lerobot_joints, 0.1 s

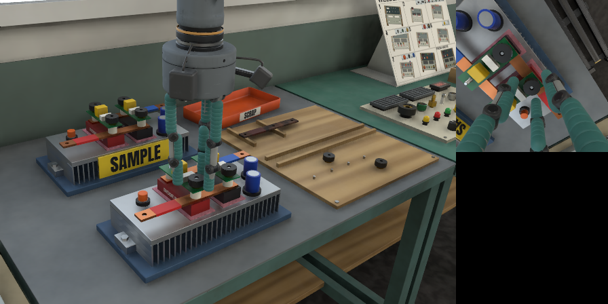R joints 24 30 40 94 -14 54 -73, 443 -384 125, 0 1 -100, -9 100 1, 41. Torso joints 802. Camera 829 138 494, -58 -68 -45, -78 63 6
{"j1.pos": 24.1, "j2.pos": 29.6, "j3.pos": 39.9, "j4.pos": 94.3, "j5.pos": -13.7, "j6.pos": 54.1, "j7.pos": -73.4, "grip.pos": 32, "t1.pos": 802.5}

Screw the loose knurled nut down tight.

{"j1.pos": 24.0, "j2.pos": 29.7, "j3.pos": 39.8, "j4.pos": 94.4, "j5.pos": -13.7, "j6.pos": 53.9, "j7.pos": -73.1, "grip.pos": 32, "t1.pos": 802.5}
